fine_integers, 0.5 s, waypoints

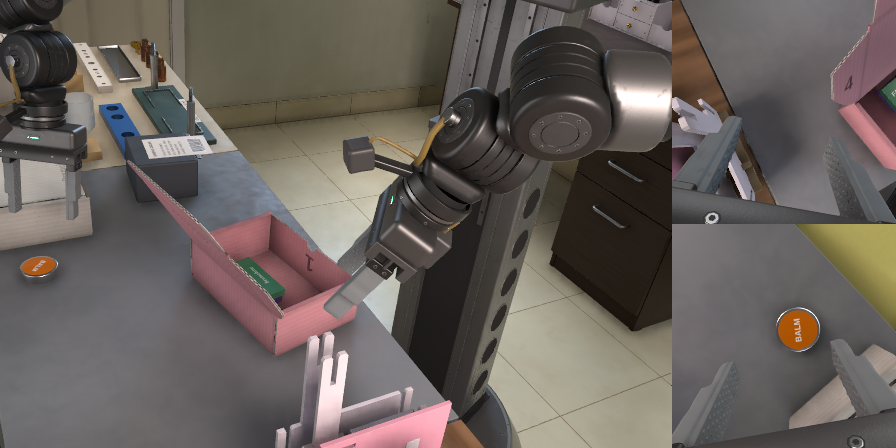R 582 -335 113, 16 12 -98, 57 -82 -1, 72. L 537 169 238, 25 -45 -86, -87 -49 0, 66. Base. Camera 1016 500 668, -68 -50 -53, -64 76 10
58245,-33534,11340,-29187,-9180,-2993,7167,53723,16878,23779,24131,-14022,6632,6565,0,0,0

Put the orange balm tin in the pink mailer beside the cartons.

59690,-33835,6881,-29233,-9295,-3070,7167,53744,16865,23762,24124,-14020,6628,6565,2,0,-1
